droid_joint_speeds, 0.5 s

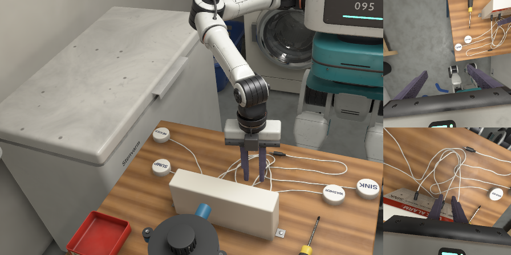R joints 103 28 -112 77 -77 74 32, 565 -175 94, 7 1 -100, -24 97 0, 27. L joints 145 39 -115 97 -48 98 -128, 395 195 355, 0 0 -100, 0 -100 0, 128. Torso joints 291. Base. Camera 1218 66 894, -64 -39 -66, -41 90 -14

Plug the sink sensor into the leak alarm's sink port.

[0.07, 0.17, 0.02, 0.43, -0.02, 0.03, -0.45, 0.84, 0.00, 0.00, 0.00, 0.00, 0.00, 0.00, 0.00, 0.00, 0.000, 0.000, 0.000, 0.000]
